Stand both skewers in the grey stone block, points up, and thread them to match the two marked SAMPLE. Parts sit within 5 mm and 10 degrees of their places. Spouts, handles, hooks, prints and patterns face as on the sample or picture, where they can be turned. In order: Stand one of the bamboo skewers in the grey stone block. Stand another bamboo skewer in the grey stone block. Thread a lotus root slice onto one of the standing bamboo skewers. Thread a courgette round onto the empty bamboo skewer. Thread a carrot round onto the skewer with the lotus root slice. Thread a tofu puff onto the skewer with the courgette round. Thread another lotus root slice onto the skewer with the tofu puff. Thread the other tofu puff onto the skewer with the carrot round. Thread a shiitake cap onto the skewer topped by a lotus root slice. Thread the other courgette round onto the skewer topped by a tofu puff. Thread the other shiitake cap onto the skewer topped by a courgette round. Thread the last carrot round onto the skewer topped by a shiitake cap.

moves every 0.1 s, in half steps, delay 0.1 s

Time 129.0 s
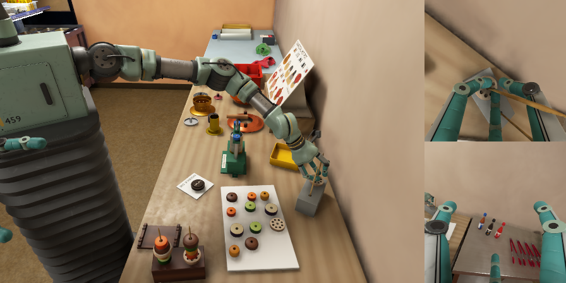C536 R426569321598507481480514403142t500418647i571541647m429541647e332624324 L596669433561578485568439460015t500516647i513492647m487493647e507589475

hold
hold
hold
hold
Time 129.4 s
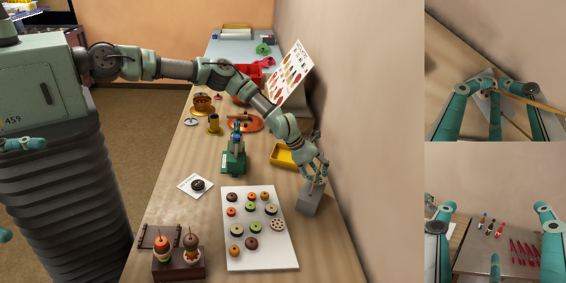C536 R426569321598507481480514403142t500418647i571541647m429541647e332624324 L596669434561578485568439460015t500516647i513492647m487493647e507589475

L494496501
hold
hold
hold
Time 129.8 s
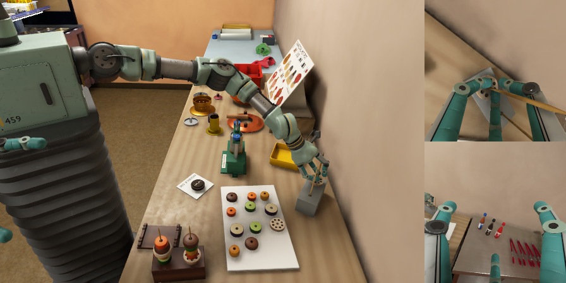C536 R426569321598507481480514403142t500418647i571541647m429541647e332624324 L596669434561578485568439460015t500516647i513492647m487493647e507589475

L494498501
L494504501
L494510501
L494514501
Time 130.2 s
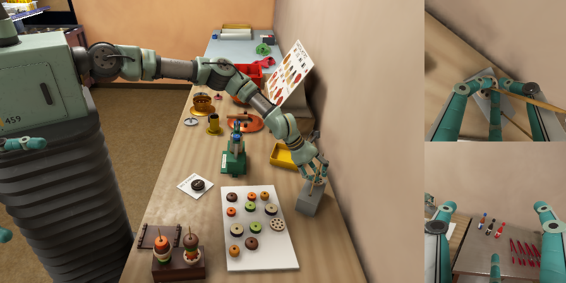C536 R426569321598507481480514403142t500418647i571541647m429541647e332624324 L595670434561578485568439460015t500516647i513492647m487493647e507589475

L496518501
L496520501
L496524501
L496528501m498496501
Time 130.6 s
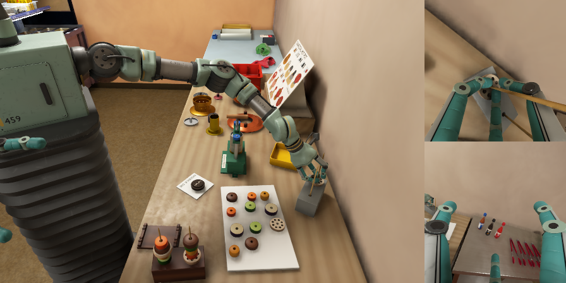C536 R426569321598507481480514403142t500418647i571541647m429541647e332624324 L595672434561578485568439460013t500516647i513494646m488495646e506591474

L496530501i501496501m498494502
L496534499m497492503
L496534499i503493503m495491504
L496532501i504491504m493489506
